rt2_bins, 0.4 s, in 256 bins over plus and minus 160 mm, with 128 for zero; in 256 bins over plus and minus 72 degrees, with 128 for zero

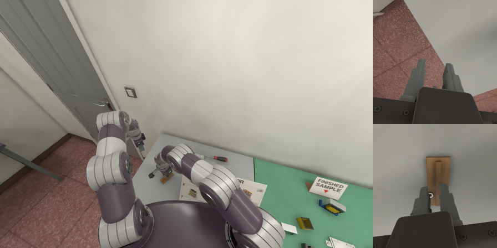R 367 171 43, 0 0 -100, -53 -85 0, 19. L 494 352 171, 0 0 -100, -82 -57 0, 31. Base. Camera 24 8 905, 70 4 -71, 6 -100 0

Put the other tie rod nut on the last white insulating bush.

0 128 133 134 128 128 156 204 128 128 128 128 128 128 172 128 128 128
